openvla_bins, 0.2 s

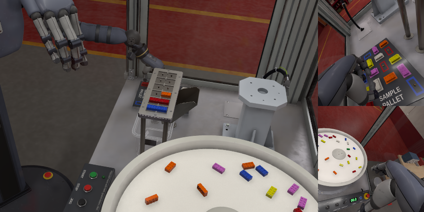R -173 -106 665, -6 78 62, 68 49 -55, 96, tips 15 -12 123, 21 106 124, 4 106 125, -13 107 122, -28 104 102. L -22 -98 1619, -6 80 59, -99 -13 8, 8, tips 18 -30 107, 18 -63 108, 6 -43 74, -10 -40 66, -21 -39 60. Base. Camera 1721, 6 -78 -62

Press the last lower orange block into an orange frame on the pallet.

128 128 128 128 128 128 255 128 128 128 128 128 128 128 128 128 128 128 128 128 128 128 132 108 145 151 131 126 19 128 128 128 128 128 128 128 128 128 128 128 128 128 128 128 128 128 128
